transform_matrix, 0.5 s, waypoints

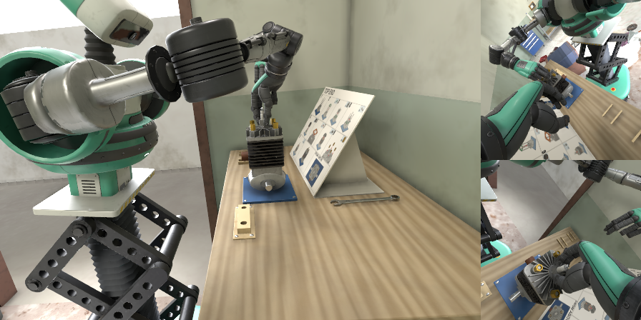R 421 98 214, 0 0 -100, -41 91 0, 13, tips 15 33 124, 23 62 125, 6 59 125, -10 43 56, -22 42 51. L 442 345 282, 0 -1 -100, 34 94 -1, 20, tips 15 -30 124, 24 -65 126, 7 -64 125, -10 -40 66, -21 -39 59. Base. Camera 374 -680 347, -4 95 -30, 100 1 -9
right matrix: -0.914 -0.405 0.001 0.421 -0.405 0.914 -0.003 0.098 0.000 -0.003 -1.000 0.214; gripper: 0.013; thumb: 0.015 0.033 0.124; index: 0.023 0.062 0.125; middle: 0.006 0.059 0.125; ring: -0.010 0.043 0.056; little: -0.022 0.042 0.051
left matrix: -0.942 0.335 0.000 0.442 0.335 0.942 -0.006 0.345 -0.001 -0.005 -1.000 0.282; gripper: 0.020; thumb: 0.015 -0.030 0.124; index: 0.024 -0.065 0.126; middle: 0.007 -0.064 0.125; ring: -0.010 -0.040 0.066; little: -0.021 -0.039 0.059
base: 0.000 0.000 0.000

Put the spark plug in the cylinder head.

right matrix: -0.838 0.546 0.003 0.418 0.546 0.838 0.000 0.097 -0.002 0.002 -1.000 0.215; gripper: 0.000; thumb: 0.017 0.037 0.123; index: 0.022 0.057 0.124; middle: 0.006 0.060 0.125; ring: -0.010 0.042 0.057; little: -0.021 0.041 0.052
left matrix: -0.942 0.336 0.000 0.442 0.336 0.942 -0.005 0.345 -0.001 -0.005 -1.000 0.282; thumb: 0.015 -0.030 0.125
